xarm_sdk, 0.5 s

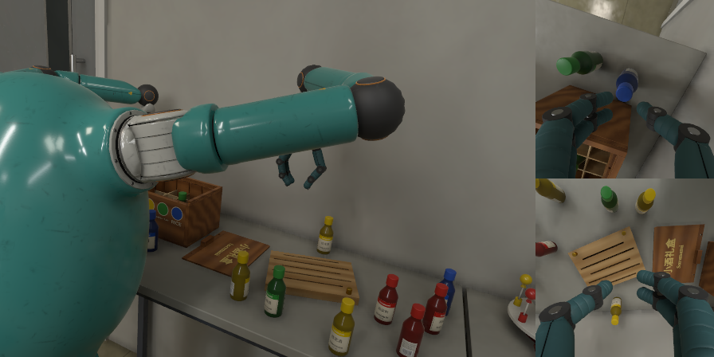R 393 -344 273, 0 0 -100, -1 100 0, 28, tips 0 -23 145, 12 22 146, -12 22 147. L 529 253 149, -10 -5 -99, 96 25 -11, 28, tips 0 23 145, 12 -22 147, -12 -22 147. Base. Camera -456 -618 541, 88 37 -29, 42 -90 12
right.set_servo_cartesian([393.3, -343.6, 272.7, 179.8, 0.2, -179.6])
right.set_gripper_position(191)
right.move_thumb(0.0, -23.3, 145.2)
right.move_index(11.5, 22.2, 146.2)
right.move_middle(-11.5, 22.1, 146.5)
left.set_servo_cartesian([529.2, 252.9, 149.2, -173.9, 1.3, 104.7])
left.set_gripper_position(188)
left.move_thumb(0.0, 23.1, 145.4)
left.move_index(11.5, -21.7, 146.6)
left.move_middle(-11.5, -21.9, 146.7)
base.move(0.0, 0.0, 0.0)

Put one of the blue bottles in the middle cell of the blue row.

right.set_servo_cartesian([393.3, -343.5, 272.6, 179.8, 0.1, -179.6])
right.set_gripper_position(192)
right.move_thumb(0.0, -23.4, 145.2)
right.move_index(11.5, 22.4, 146.1)
right.move_middle(-11.5, 22.2, 146.5)
left.set_servo_cartesian([526.9, 258.7, 132.3, -173.8, 1.3, 104.8])
left.set_gripper_position(189)
left.move_thumb(0.0, 22.5, 145.3)
left.move_index(11.5, -21.8, 146.5)
left.move_middle(-11.5, -21.5, 146.6)
